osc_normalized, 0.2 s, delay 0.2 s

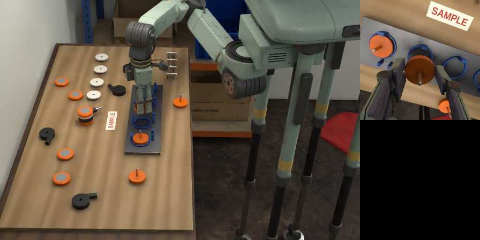R 543 -42 911, 0 0 -100, 12 -99 0, 48. Base. Camera 718 1360 1932, -17 -77 -61, -98 19 2

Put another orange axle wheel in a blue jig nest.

[-0.001, -0.001, -0.076, 0.000, 0.000, 0.000, 0.28, 0.000, 0.000, 0.000]
